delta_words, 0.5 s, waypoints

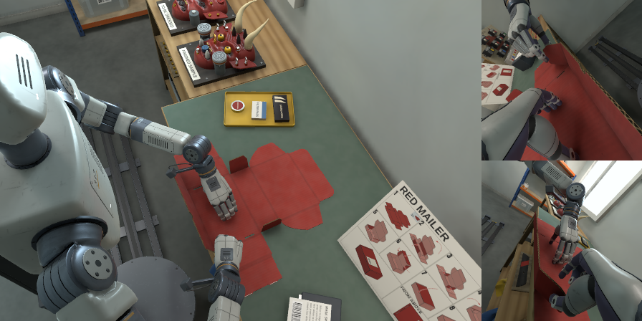R -50 1115 391, -1 95 32, -1 -32 95, 19, tips 16 23 125, 15 69 126, 6 44 74, -10 40 66, -21 39 59. L -73 1165 564, 12 99 5, -45 1 90, 88, tips 12 4 124, 20 -99 125, 4 -98 125, -12 -99 121, -28 -99 105. Camera 1181, 0 84 54, 100 0 0

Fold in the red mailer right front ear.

R right 4 up 4 away 21 tipaway 4 ccw 9 close 2t498503499i500500500m500500499r500500500l500500499 L left 4 down 9 away 1 tipleft 1 close 4t503498500i502502500m500501500r500500500l500500500
